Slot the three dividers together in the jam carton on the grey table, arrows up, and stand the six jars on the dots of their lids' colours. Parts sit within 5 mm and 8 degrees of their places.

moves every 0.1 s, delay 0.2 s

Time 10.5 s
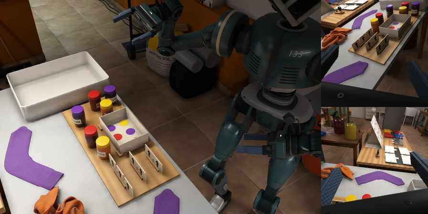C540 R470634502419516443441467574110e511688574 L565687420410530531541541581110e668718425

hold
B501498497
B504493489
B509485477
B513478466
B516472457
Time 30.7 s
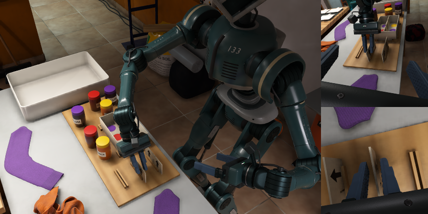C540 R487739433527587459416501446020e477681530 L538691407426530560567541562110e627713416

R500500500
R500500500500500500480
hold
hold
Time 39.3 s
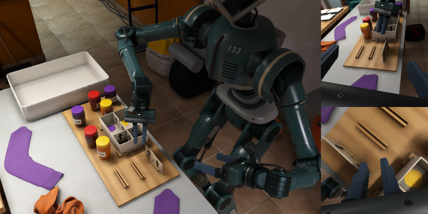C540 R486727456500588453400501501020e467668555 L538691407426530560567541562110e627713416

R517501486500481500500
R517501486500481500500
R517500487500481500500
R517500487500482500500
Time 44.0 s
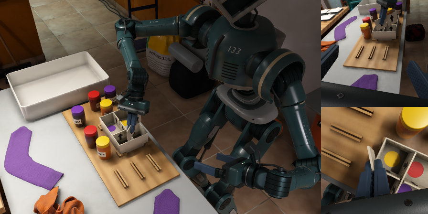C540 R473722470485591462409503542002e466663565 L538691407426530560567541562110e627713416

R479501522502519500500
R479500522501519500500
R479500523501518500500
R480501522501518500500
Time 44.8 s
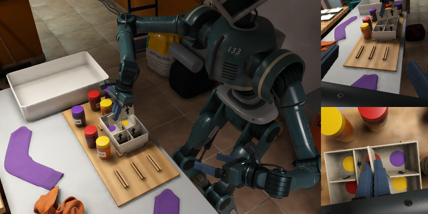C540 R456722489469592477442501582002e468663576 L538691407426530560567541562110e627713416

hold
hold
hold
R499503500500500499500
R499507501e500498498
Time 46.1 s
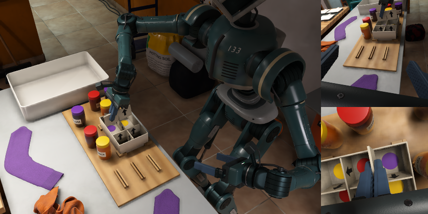C540 R453726490468592479447501585002e468664576 L538691407426530560567541562110e627713416

R501510502497500504500
R502514502498500504500
R502515501
R501513500
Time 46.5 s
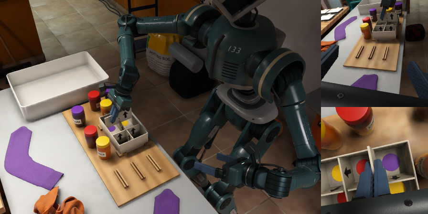C540 R453730491463590476447501585002e468666578 L538691407426530560567541562110e627713416

R500514500
R500516500
R500514500
R500510500
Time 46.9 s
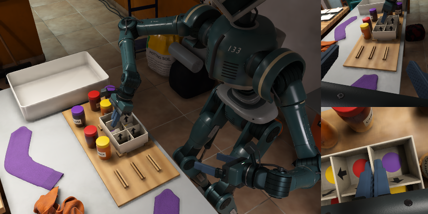C540 R454737491462589476447501585002e469669577 L538691407426530560567541562110e627713416

hold
hold
hold
R500500500500500500514
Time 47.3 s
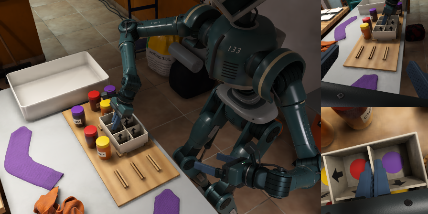C540 R454739491462589476447501585002e469671577 L538691407426530560567541562110e627713416

hold
hold
hold
hold
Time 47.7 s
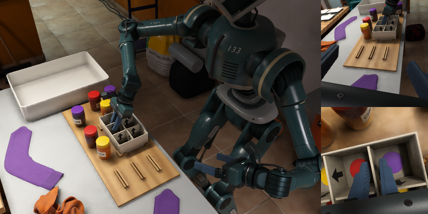C540 R454739491462589476447501585016e469671577 L538691407426530560567541562110e627713416

hold
R500486500
R500471500500499500540e498484504
R500463499499493500540e499480508
R500466496499487501540e500482509
R498472486499483501538
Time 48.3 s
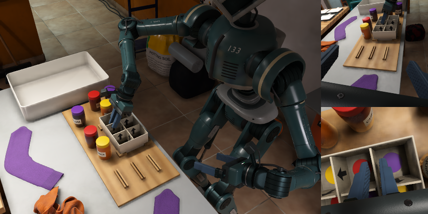C540 R454731491463589475445501584026e468665579 L538691407426530560567541562110e627713416

R496481477500482501500
R495490469499481501500
R495497467499481501500
R494500466499481501500
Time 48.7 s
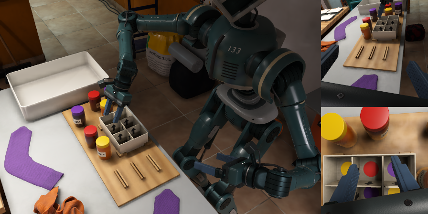C540 R453721484469588465426501568062e468661576 L538691407426530560567541562110e627713416

R494501465499481501500
R495501466499481501500
R495501468499482501500
R496501475499485501500
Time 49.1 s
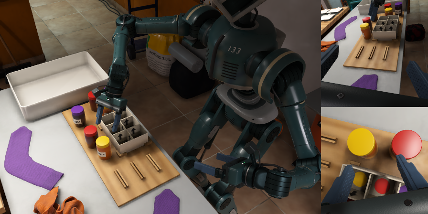C540 R450721469479587456410501544068e466663566 L538691407426530560567541562110e627713416

R497501481499489501500
R498500490499494500500
R500499496500498500500
R500500500
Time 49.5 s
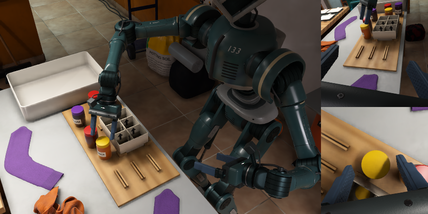C540 R448721459487587452403500526068e466664559 L538691407426530560567541562110e627713416

hold
hold
hold
R499500501
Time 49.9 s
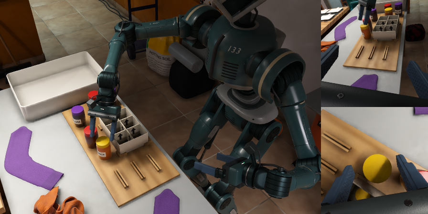C540 R448721458487587452403500525068e466664559 L538691407426530560567541562110e627713416

hold
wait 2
R500507501500497500500
R500514501500495500500
R500519501500496500500
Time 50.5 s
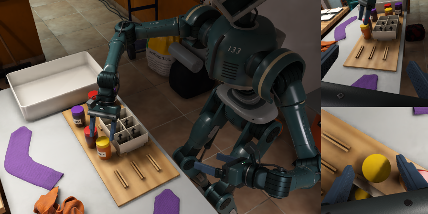C540 R448721459488587452403500525068e467664559 L538691407426530560567541562110e627713416

R500519500
R500516500
R500512500
R500507500
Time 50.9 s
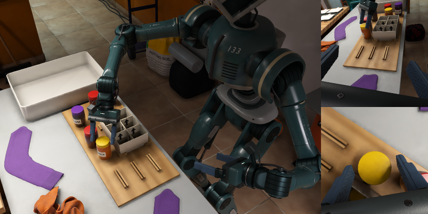C540 R448729459490587451402500520068e467668559 L538691407426530560567541562110e627713416

hold
hold
R500499500500500500474
hold
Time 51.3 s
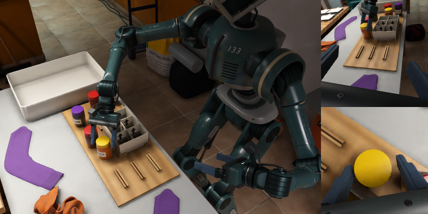C540 R448732459490587451402500520068e467669559 L538691407426530560567541562110e627713416

hold
hold
hold
hold
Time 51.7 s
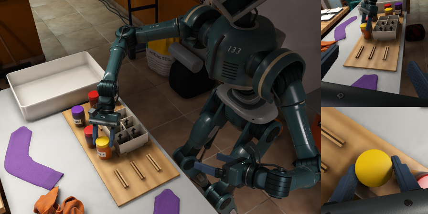C540 R448731459490587451402500520054e467669559 L538691407426530560567541562110e627713416

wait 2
R500486500e498489500
R501470500
R505455502
R512453508500501500500
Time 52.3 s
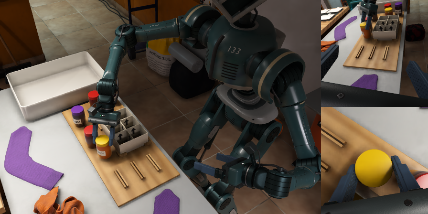C540 R448726459490587451402500520053e467665559 L538691407426530560567541562110e627713416

R526468517
R538488524499501500500
R537500523
R528501517500501500500
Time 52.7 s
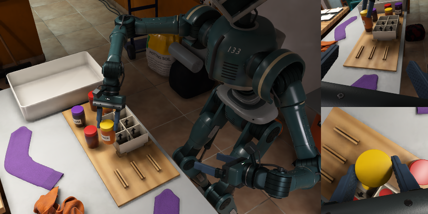C540 R458713465489587451402500522053e466659567 L538691407426530560567541562110e627713416

R516501509
hold
hold
hold
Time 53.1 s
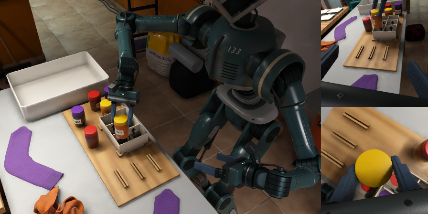C540 R466713470488587451403500523053e467659572 L538691407426530560567541562110e627713416

hold
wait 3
R501507500
R502516499501499499500
R501523500
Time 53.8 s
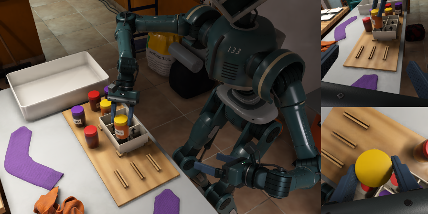C540 R466713470488587451403500523053e467660572 L538691407426530560567541562110e627713416

R500526500
R500526500e501510498
R500523500e501508498
R500516500e501507498
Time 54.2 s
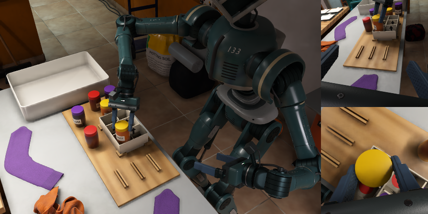C540 R467724470490587452402501522053e467664570 L538691407426530560567541562110e627713416

R500510500e500504499
R500504500
hold
hold
